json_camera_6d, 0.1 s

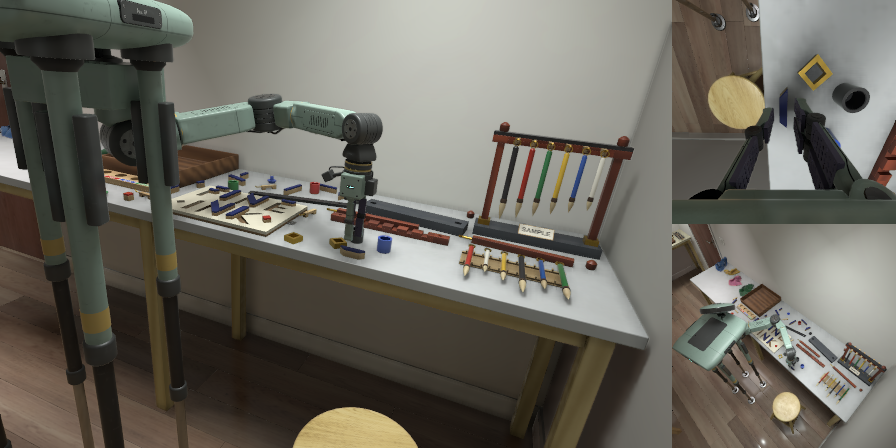R 38 16 1010, -8 93 36, 37 -30 88, 26. Base. Camera 1243, 8 -93 -36
{"arm": {"position": [0.038, 0.016, 1.010], "rotation": [-0.927, -0.204, 0.315, 0.366, -0.304, 0.879], "gripper": 0.026}, "base": [0.000, 0.000, 0.000]}

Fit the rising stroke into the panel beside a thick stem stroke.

{"arm": {"position": [0.037, 0.019, 1.012], "rotation": [-0.928, -0.201, 0.315, 0.365, -0.306, 0.879], "gripper": 0.026}, "base": [0.000, 0.000, 0.000]}
